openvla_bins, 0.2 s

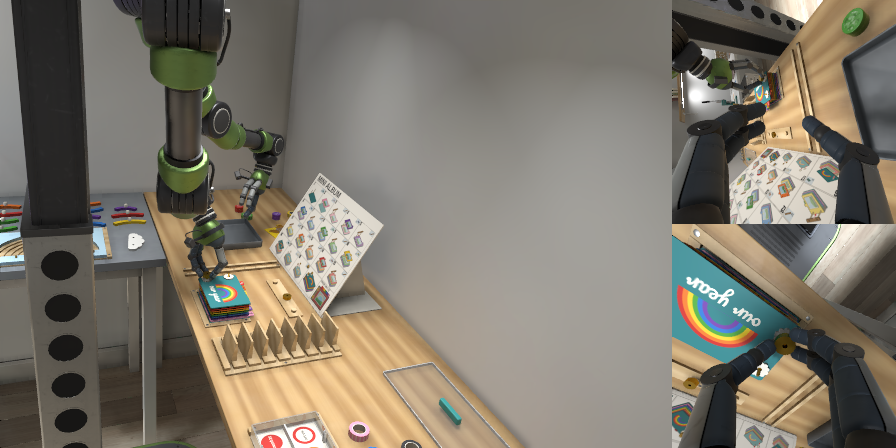R -347 130 1530, -12 91 39, -91 -26 33, 14, tips 0 -17 145, 12 15 146, -12 14 146. L -281 -50 1777, -26 77 -59, -7 59 80, 40, tips 0 29 146, 12 -28 147, -12 -28 147. Base. Camera 1629, 12 -91 -39

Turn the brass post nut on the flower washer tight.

128 129 128 120 204 159 0 128 128 128 128 128 128 128 128 128 128 128 128 128 128 128 82 128 128 128 128 128 128 128 128 128 128 128 128
